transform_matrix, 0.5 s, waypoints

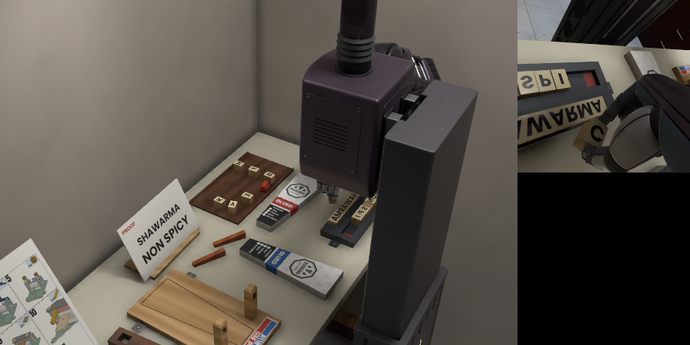R 207 -301 74, 6 -9 -99, -57 81 -11, 14, tips 13 20 104, 13 56 105, 6 38 52, -9 36 47, -19 35 42. Base. Camera -364 965 1151, 43 -68 -59, -85 -53 -1
matrix: -0.816 -0.574 0.063 0.207 -0.578 0.812 -0.088 -0.301 -0.001 -0.109 -0.994 0.074; gripper: 0.014; thumb: 0.013 0.020 0.104; index: 0.013 0.056 0.105; middle: 0.006 0.038 0.052; ring: -0.009 0.036 0.047; little: -0.019 0.035 0.042
base: 0.000 0.000 0.000

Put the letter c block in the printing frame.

matrix: -0.283 -0.952 0.118 0.148 -0.959 0.281 -0.032 -0.282 -0.003 -0.122 -0.992 0.073; gripper: 0.000; thumb: 0.014 0.034 0.100; index: 0.015 0.042 0.102; ring: -0.009 0.036 0.046; little: -0.018 0.035 0.043
